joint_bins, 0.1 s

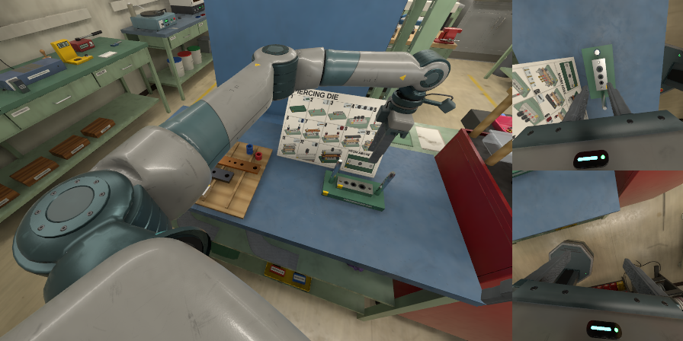R joints 67 54 -49 134 -85 115 -104, 439 -283 233, 0 0 -100, 0 -100 0, 128. L joints 92 18 -90 73 -88 91 -12, 715 80 199, 1 0 -100, -92 -38 -1, 45. Torso joints 740. Base. Head 42 48. Camera 115 51 643, 49 45 -75, 67 -74 0

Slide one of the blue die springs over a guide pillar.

128 128 128 128 128 128 128 255 127 139 128 137 127 127 126 89 128 128 128 128 128 128
